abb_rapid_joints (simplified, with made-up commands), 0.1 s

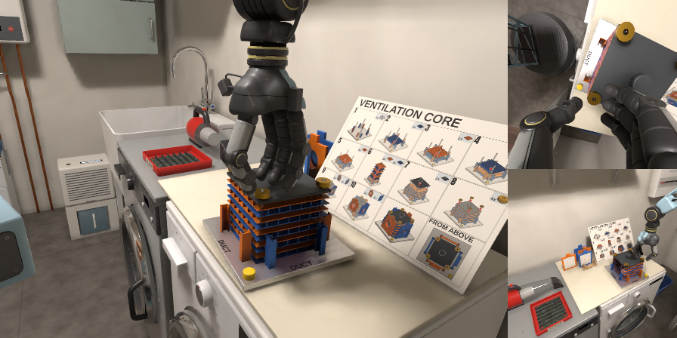R joints 67 18 48 128 -20 42 0, 492 -201 192, 0 0 -100, 100 -9 0, 34, tips 0 -30 176, 30 28 178, 0 28 178, -30 27 178. Torso joints 530. Base. Camera 92 -519 402, 71 60 -36, 65 -76 3
MoveAbsJ [67.0,17.7,47.7,128.0,-19.9,41.8,-0.4], v10, fine, tool0;
g_MoveTo 34.2;
Set_thumb [0.0,-29.5,175.9];
Set_index [30.3,27.7,178.1];
Set_middle [0.0,28.0,178.2];
Set_ring [-30.3,27.4,178.2];
Set_torso [530.3];
Set_base [0.0,0.0,0.0];

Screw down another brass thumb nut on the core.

MoveAbsJ [70.9,19.1,52.4,128.1,-23.0,42.3,-20.8], v200, fine, tool0;
g_MoveTo 34.1;
Set_thumb [0.0,-29.2,175.8];
Set_index [30.3,27.2,178.2];
Set_middle [0.0,27.6,178.1];
Set_ring [-30.3,26.8,178.0];
Set_base [0.1,-0.1,0.0];
